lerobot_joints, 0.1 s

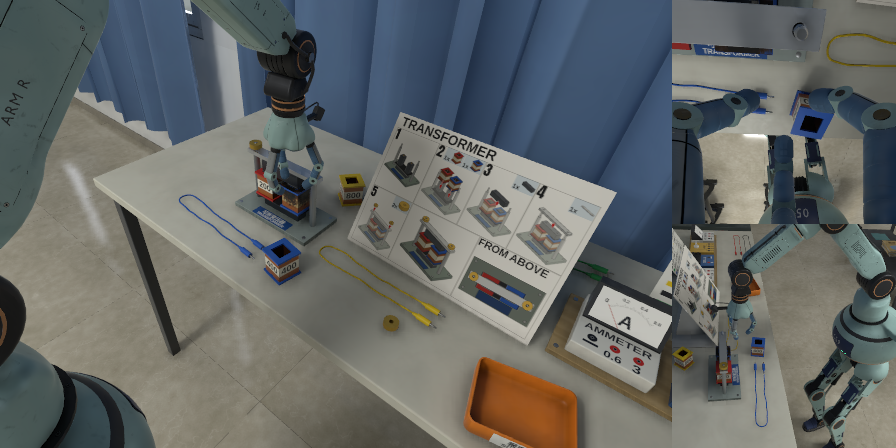R joints 9 31 93 1 50 125, 520 -80 963, 0 0 -100, -69 -72 0, 46, tips 0 -31 146, 27 15 146, -27 15 147. Torso joints 288. Base. Camera -102 -390 1423, 73 24 -63, 36 -93 5
{"j1.pos": 8.7, "j2.pos": 30.6, "j3.pos": 92.6, "j4.pos": 1.3, "j5.pos": 49.7, "j6.pos": 124.5, "grip.pos": 32, "thumb_x.pos": 0.0, "thumb_y.pos": -30.7, "thumb_z.pos": 146.3, "index_x.pos": 27.1, "index_y.pos": 15.5, "index_z.pos": 146.3, "middle_x.pos": -26.5, "middle_y.pos": 15.1, "middle_z.pos": 146.7, "t1.pos": 287.7, "forward.pos": 0.0, "left.pos": 0.0, "turn_left.pos": 0.0}

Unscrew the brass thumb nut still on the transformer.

{"j1.pos": 3.3, "j2.pos": 33.2, "j3.pos": 84.2, "j4.pos": 1.0, "j5.pos": 55.3, "j6.pos": 150.3, "grip.pos": 32, "thumb_x.pos": 0.0, "thumb_y.pos": -31.5, "thumb_z.pos": 146.5, "index_x.pos": 27.5, "index_y.pos": 15.9, "index_z.pos": 146.3, "middle_x.pos": -26.4, "middle_y.pos": 15.0, "middle_z.pos": 146.8, "t1.pos": 287.7, "forward.pos": 0.1, "left.pos": 0.0, "turn_left.pos": 0.0}
